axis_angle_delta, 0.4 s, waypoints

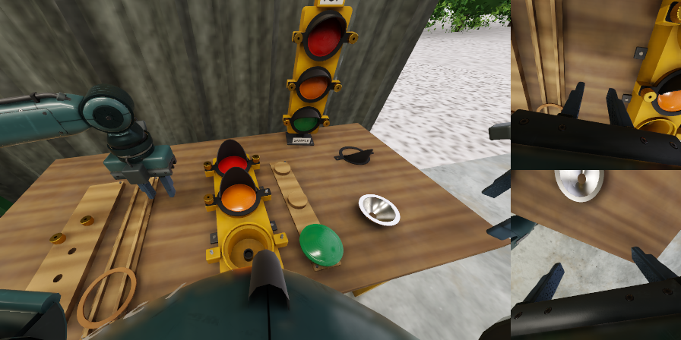R 321 -449 1022, -1 1 -100, 79 -61 -1, 110. L 362 246 979, -1 -1 -100, 16 -99 1, 37. Base. Head 3 44. Camera 111 4 1307, 72 4 -69, 5 -100 0

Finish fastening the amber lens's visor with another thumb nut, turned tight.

right position: 0.0 0.0 0.0; rotation: -0.70 -0.71 0.00 0.1
left position: -1.4 10.1 -1.7; rotation: 0.02 0.00 1.00 32.4
base: 0.0 0.0 0.0
